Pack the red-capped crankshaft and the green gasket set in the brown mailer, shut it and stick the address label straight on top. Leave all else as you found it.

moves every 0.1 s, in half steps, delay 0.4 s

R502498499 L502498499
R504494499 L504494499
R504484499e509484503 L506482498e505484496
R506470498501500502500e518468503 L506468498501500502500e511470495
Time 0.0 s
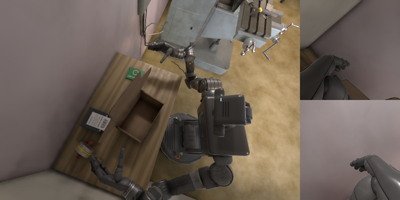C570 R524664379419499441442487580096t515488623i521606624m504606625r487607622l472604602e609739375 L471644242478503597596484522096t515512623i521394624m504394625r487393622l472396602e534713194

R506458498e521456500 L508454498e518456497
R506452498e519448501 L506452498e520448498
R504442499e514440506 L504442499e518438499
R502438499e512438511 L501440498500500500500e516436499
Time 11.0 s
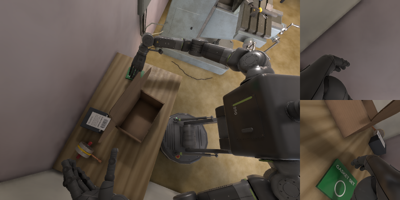C570 R496705373475597505478499402096t515485621i521609623m504609624r487610620l472607601e587658390 L471592242478503598596484522096t515512623i521394624m504394625r487393622l472396602e550652194

hold
hold
hold
hold
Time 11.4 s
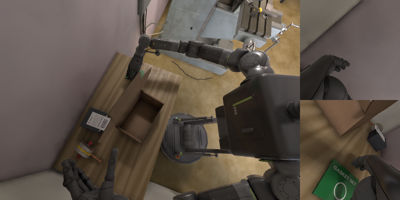C570 R493707372481598503472498404096t515485621i521609623m504609624r487610620l472607601e582658386 L471592242478503598596484522096t515512623i521394624m504394625r487393622l472396602e550653194

R504496499
R504494499
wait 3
R501498498
R501502498
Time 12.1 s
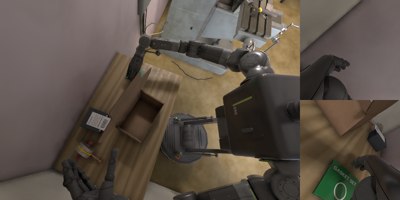C570 R494707372481598504472498404096t515485621i521609623m504609624r487610620l472607601e582658387 L471592242478503598596484522096t515512623i521394624m504394625r487393622l472396602e550653194

R501506498
R499510498
R500510500
R500510500
R502510499
R501510498
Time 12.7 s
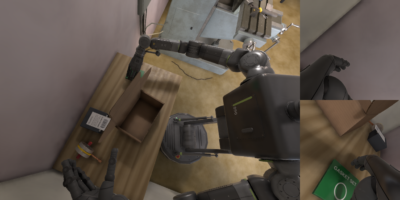C570 R494708372481598503472498404096t515485621i521609623m504609624r487610620l472607601e582658386 L471592242478503598596484522096t515512623i521394624m504394625r487393622l472396602e550653194

R501510498
R501508498
R502508499
R502510499
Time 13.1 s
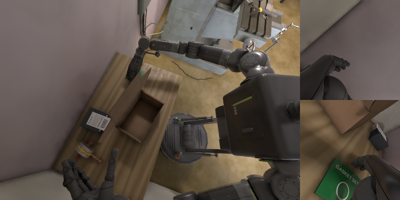C570 R493710372481598503472498404096t515485621i521609623m504609624r487610620l472607601e582659385 L471592242478503598596484522096t515512623i521394624m504394625r487393622l472396602e550653194

R501510498
R501510498
R502498499
R502496499
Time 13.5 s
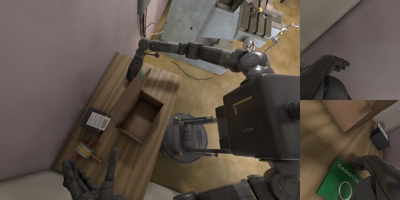C570 R493713372481598504472498404096t515485621i521609623m504609624r487610620l472607601e581659385 L471592242478503598596484522096t515512623i521394624m504394625r487393622l472396602e550653194

Rt500501501
hold
hold
hold
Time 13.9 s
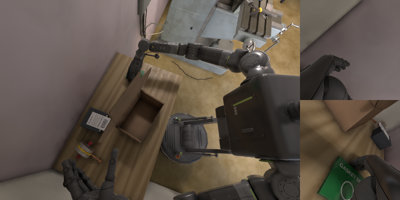C570 R493714372481598504472498404096t515484621i521609623m504609624r487610620l472607601e581660384 L471592242478503598596484522096t515512623i521394624m504394625r487393622l472396602e550653194

R502498499t500502500i500499500r500498501l500499500
Rt500507503i500494503m500494502r500493501l500494504
Rt500512503i500489503m500488502r500487501l500490506
Rl500490505
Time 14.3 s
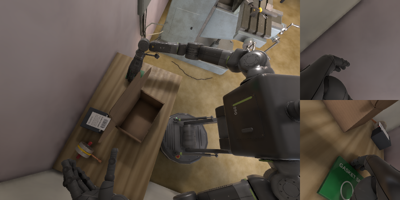C570 R493714372481598504472498404096t515485622i521609623m504609624r487610620l472607601e581660384 L471592242478503598596484522096t515512623i521394624m504394625r487393622l472396602e550653194

Rt500509502i500492501m500489500l500496502
Ri501494500m500496500r500494500l500497501
Rt501503501m500501500
Ri501493501m500502500
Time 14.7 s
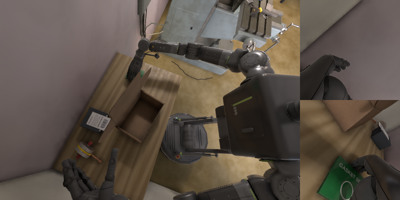C570 R493714372481598504472498404096t515490623i521602625m504601626r488600621l472599605e581659384 L471592242478503598596484522096t515512623i521394624m504394625r487393622l472396602e550653194

Rt500506501i500497501m500499500r500499500
Rt500511502i500495501m500497500r500499500
Rt500516502i500493501m500495500
Ri500492501m500496500r500498500
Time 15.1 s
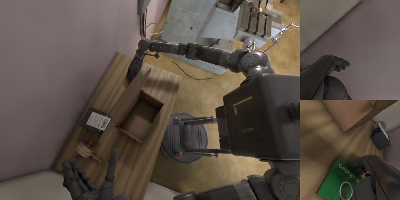C570 R493713372481598503472498404092t515492624i521598625m504599626r488594621l473591609e581659384 L471592242478503598596484522096t515512623i521394624m504394625r487393622l472396602e550653194

R502502499
Rt501514502i500492501m500496500
R502500499r500498501
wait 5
R508476498
R517452493502500501500
R543442483505500509500
R575454471505500517500
